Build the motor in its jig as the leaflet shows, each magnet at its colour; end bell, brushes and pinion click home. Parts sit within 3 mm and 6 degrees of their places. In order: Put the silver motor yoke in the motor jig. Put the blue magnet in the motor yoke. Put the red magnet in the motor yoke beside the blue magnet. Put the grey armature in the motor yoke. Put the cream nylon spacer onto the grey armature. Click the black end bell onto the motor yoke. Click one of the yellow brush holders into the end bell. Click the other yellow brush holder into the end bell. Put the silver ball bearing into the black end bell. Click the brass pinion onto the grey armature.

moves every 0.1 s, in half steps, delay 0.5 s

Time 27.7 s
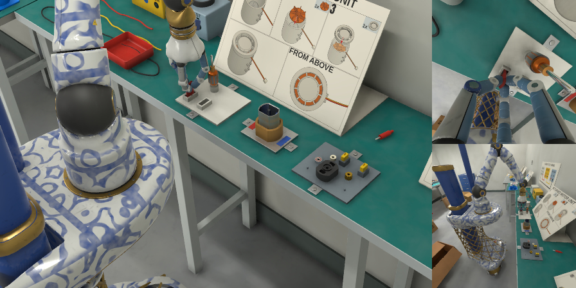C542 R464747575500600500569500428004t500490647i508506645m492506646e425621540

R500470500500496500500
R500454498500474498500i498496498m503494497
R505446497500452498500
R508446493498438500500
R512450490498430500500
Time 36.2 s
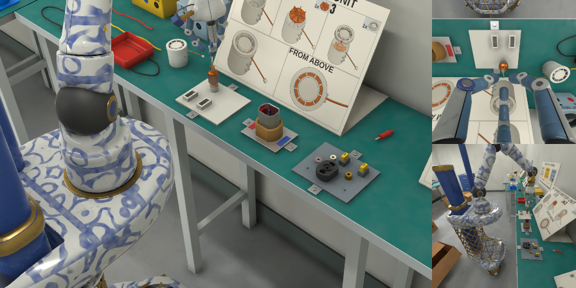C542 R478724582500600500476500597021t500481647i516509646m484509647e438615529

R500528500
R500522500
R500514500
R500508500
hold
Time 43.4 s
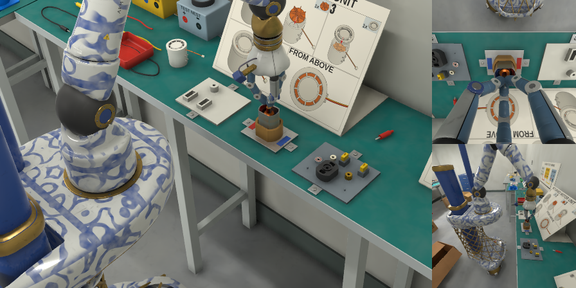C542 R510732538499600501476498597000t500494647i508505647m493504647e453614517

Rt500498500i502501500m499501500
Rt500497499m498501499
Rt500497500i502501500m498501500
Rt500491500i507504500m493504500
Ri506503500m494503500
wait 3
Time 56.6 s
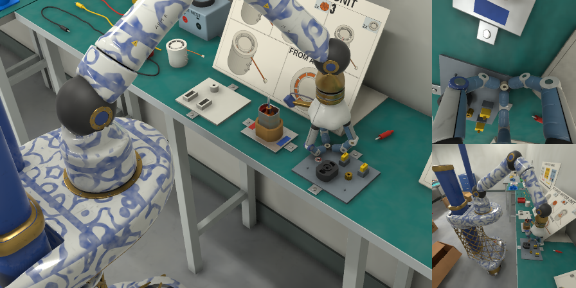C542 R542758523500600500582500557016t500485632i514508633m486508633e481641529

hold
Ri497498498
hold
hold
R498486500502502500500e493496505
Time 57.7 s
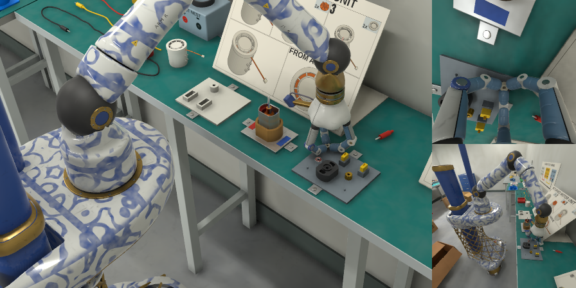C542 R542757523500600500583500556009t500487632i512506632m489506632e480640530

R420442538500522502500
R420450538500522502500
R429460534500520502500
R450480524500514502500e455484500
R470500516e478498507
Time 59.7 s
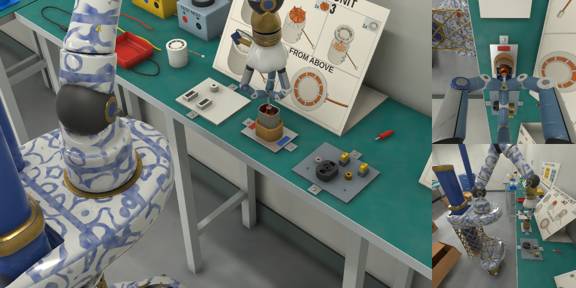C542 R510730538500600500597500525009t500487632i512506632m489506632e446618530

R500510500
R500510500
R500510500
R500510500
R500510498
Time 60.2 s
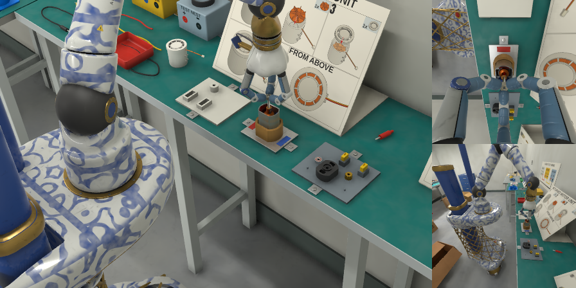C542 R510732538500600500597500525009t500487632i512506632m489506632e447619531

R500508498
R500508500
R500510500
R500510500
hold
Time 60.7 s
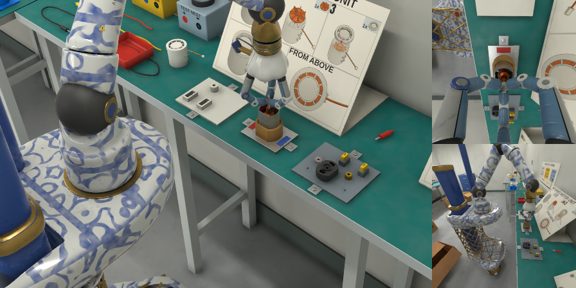C542 R510735538500600500597500525009t500487632i512506632m489506632e448620532

hold
R500500500
hold
hold
hold
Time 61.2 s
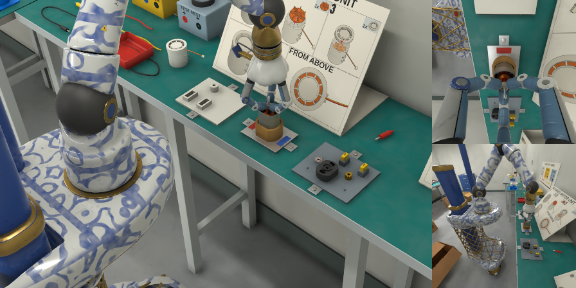C542 R510738538500600500597500525009t500487632i512506632m489506632e450621533

Rt500501500i498499499m501500500
Rt500499500i499500500m501500500
R500498500i501500500m499500500
Rt500498500i502501500m498501500
Rt500498500i502501500
Rt500497500i503502500m497502500
Rt500492500i507505500m492505500
Rt500487500i512507500m488507500
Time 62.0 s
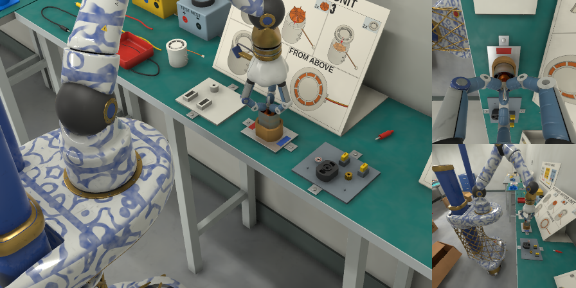C542 R510738538500600500597500525010t500487632i512506632m489506633e450621533

Rt500484504i515509504m485509504
Rt500488503m488507504
Rt500493503
hold
hold
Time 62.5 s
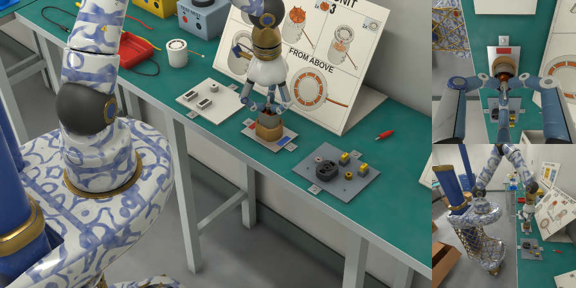C542 R510738538500600500597500525019t500482632i515508632m485508632e450621533

hold
R500494500
R500484500
R500470500
R498458500
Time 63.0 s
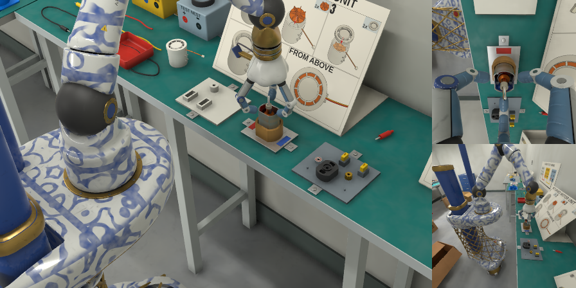C542 R510738538500600500597500525053t500465636i530517636m470517636e450621533

R504462493
R517482479
R531504462500502500500
R542520446
R549530435498502500500
R554538430e561530503
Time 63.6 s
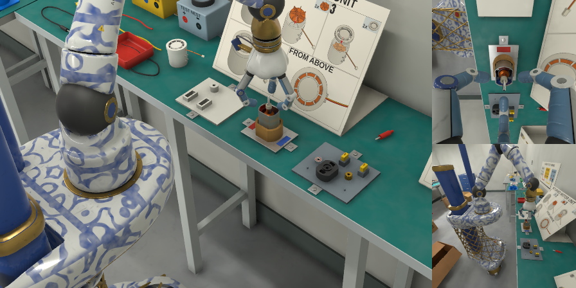C542 R510732538500600500597500525053t500465636i530517636m470517636e447618530

R554538428500502500500e564532497
R553538427500502498500
R552538431498502498500
R548538437
R540532447500502498500
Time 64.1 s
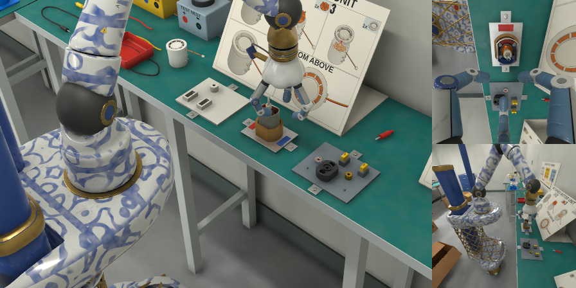C542 R517733528500600501597500524053t500465636i530517636m470517636e455620528

R528524463500502498500
R515514479
hold
hold
hold
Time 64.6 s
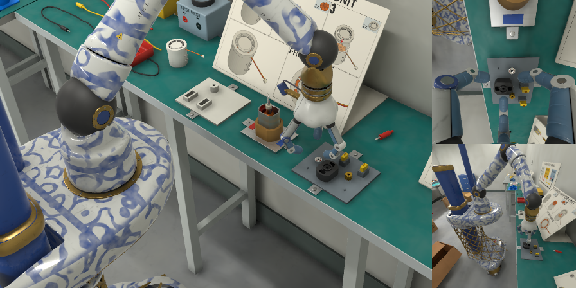C542 R534745507499600500598501522053t500465636i530517636m470517636e473630525

R500500500
R500502500
R500510502
R499520504
R499522504
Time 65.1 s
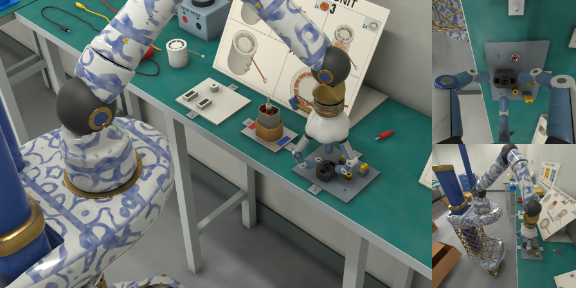C542 R538748502500600500598500521053t500465636i530517636m470517636e478633523

R502520500
R500518500
R500514500
R500506500
hold
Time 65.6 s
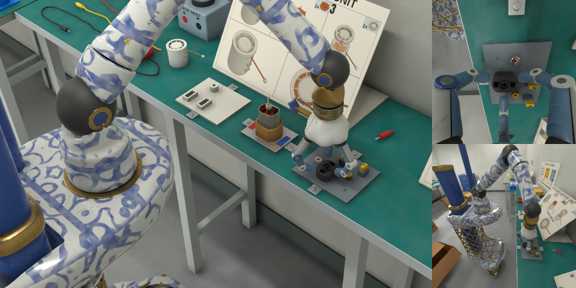C542 R537751503500600500598500521053t500465636i530517636m470517636e479634523

hold
Rt500506496i496498496m504498496
hold
Rt500505497i496498497m504498497
Rt500501499i497498499m504498499
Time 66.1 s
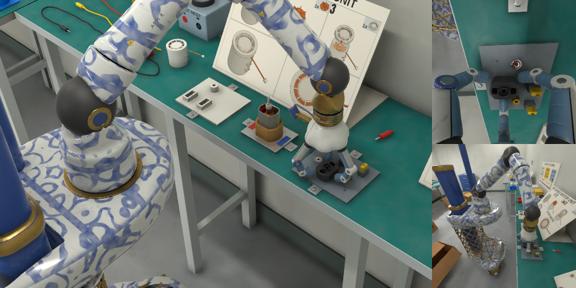C542 R538755503500600500598500521053t500465636i530517636m470517636e481636523

Ri496497500m505498500
Ri496497500m505497500
Rt500497502i499500500m501500500
Rt500502500i494498497m506497497
Rt500508497i488494493m512493493
Rt500512494i483491489m517491489
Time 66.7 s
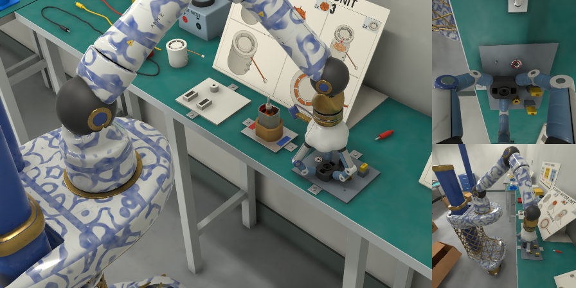C542 R538755503500600500598500521043t500471632i526515633m474515633e481636523

Rt500510495i484492491
hold
Rm515492491
hold
hold
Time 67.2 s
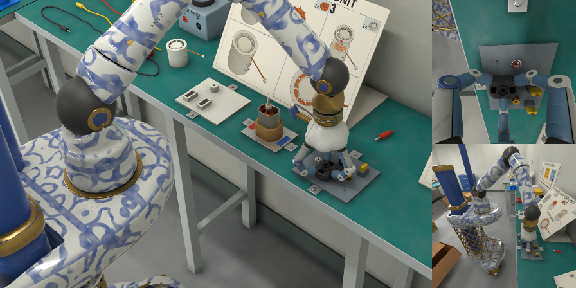C542 R538755503500600500598500521039t500471633i524513632m476513632e481636523

R500486500500502500500
R498472502500510500500
R492454507500528500500e472482516
R486440515500546500500e460478524
R479436530502558500500e449474528
R468440542502564502500
R462448551500566502500
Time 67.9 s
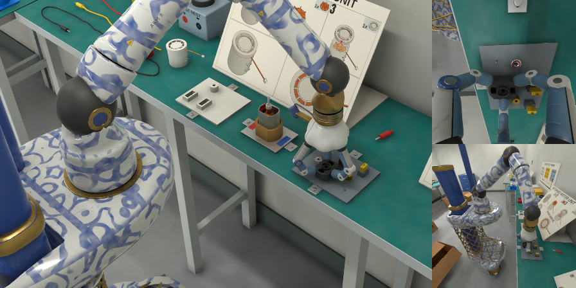C542 R538754503500600500598500520038t500471633i523512631m477512632e481636523

R457458556500566502500
R454466560502566500500
R453470564502566500500
R452474563500566502500e436500539
R452476563500564502500e436506539
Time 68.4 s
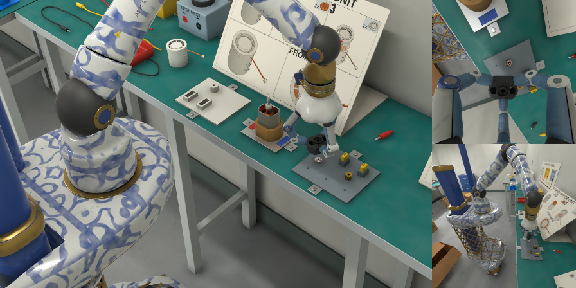C542 R533738509500600500597500476038t500471633i523512631m477512632e469629529

R454478562502562502500e439506534
R460486555502556502500
R470498543500538500500i485493492m516493492
R480510524500520500500
R492508509
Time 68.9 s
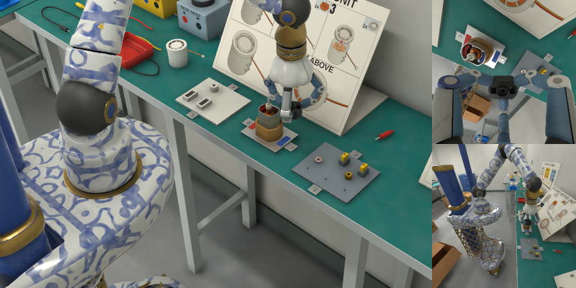C542 R520728525501600500563500423038t500471633i523512631m477512632e450625539

hold
R500500500
hold
hold
hold
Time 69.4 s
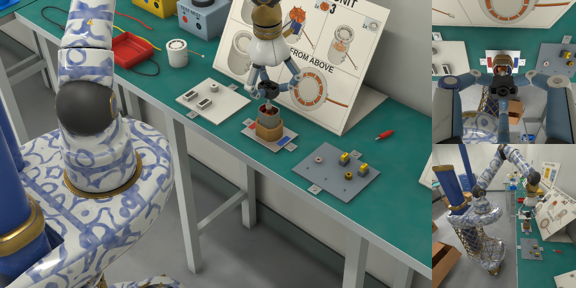C542 R511726538501600500525500403038t500471633i523512632m477513632e437627546

hold
R502504498
R502508498502502500500
R502508500
R500510500500500500500
R500512500
R500510500
R500510500
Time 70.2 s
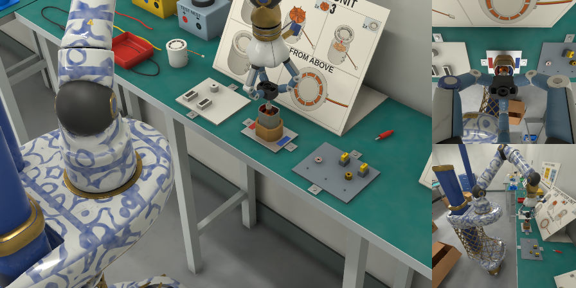C542 R511727539500600500525500403038t500471633i523512632m477513632e438628546

R500510500
R500510500
R500510500
R500510500
R500510500
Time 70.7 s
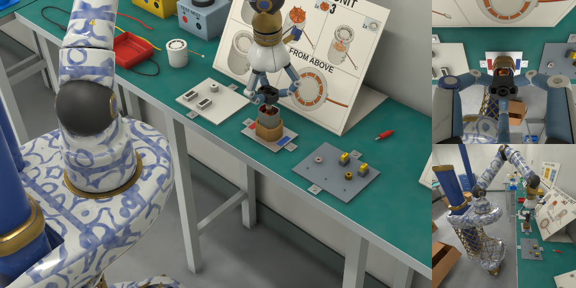C542 R511730539500600501524501403038t500471633i523512632m477513632e439629546

R500510500
R500510500
R500512500
R500512500
R500510498
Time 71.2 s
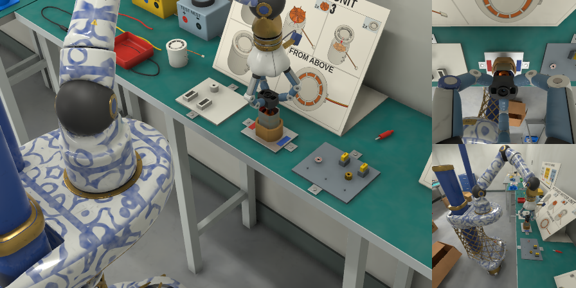C542 R511733539500600501524500403038t500471633i523512632m477513632e440630547

R500510498
R500510500
R500510500
R500510500
R500514500
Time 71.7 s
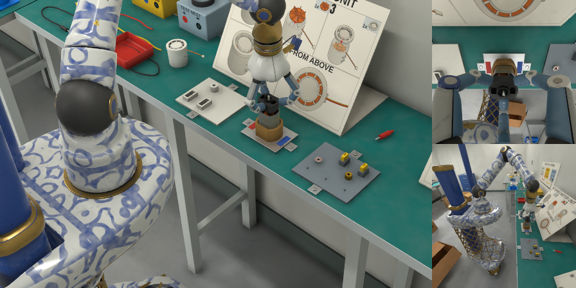C542 R511736539500600501524501403038t500471633i523512632m477513632e442631548

R500518500
R498518500i485492492m515492492
hold
R500516502
hold
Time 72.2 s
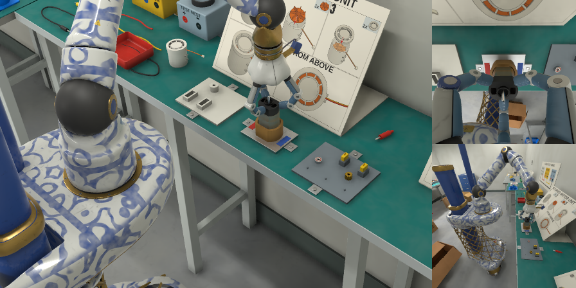C542 R511738539500600501524501403038t500471632i523512631m477513631e443632549

hold
R500508502t500505499i492496497m508496497
R500502502t500500501i499500500m501500500
R500500502t500499500i501500500m499500500
R500500500t500498500i501501500m499501500
R500490500t500497500i501501500m499501500
R500480500i502501501m498501501
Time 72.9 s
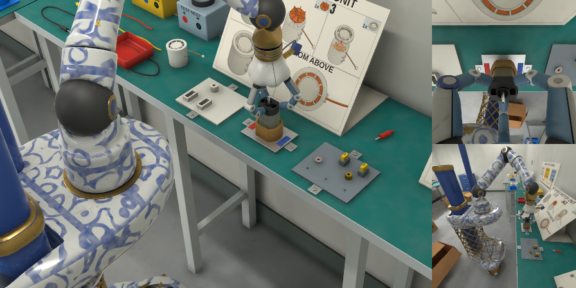C542 R511739538500600501524501403038t500471631i524512631m477513630e443632549

R498476500t500498501i503501502m498501502e488494497
R500478500i503502503m497501503e490496500
R500486500t500499501m497502502
Ri502502502m498502502
Rt500500501i501502501
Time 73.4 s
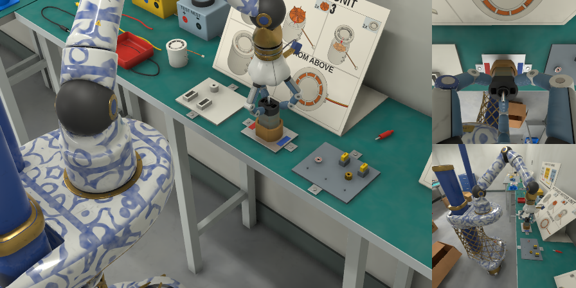C542 R511738538500600501524501403043t500469632i525513631m475514631e443631548

Rm499501501
R502498498t500504499i498500498m502499498
R502486498500498500500t500509499i493496498m507496498
R507474495500494500500t500512499i490494498m510494498
R522474482500488500500t500508500i494496500m507496500
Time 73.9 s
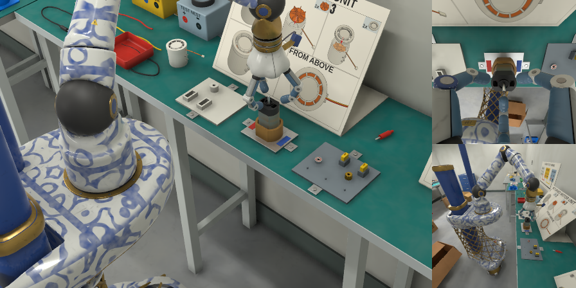C542 R511733539500600501524501403050t500467633i529516634m471516634e440630548

R541484470500484500500t500505500i495497500m504497500
R558504457500480500500t500502499i498499499m501499499
R568522449498476500500t500505497i494497496m506497496
R571532448498474500500t500498499i499499499m501500499
R569538447500474500500t500502498i494497497m506497497e579534486
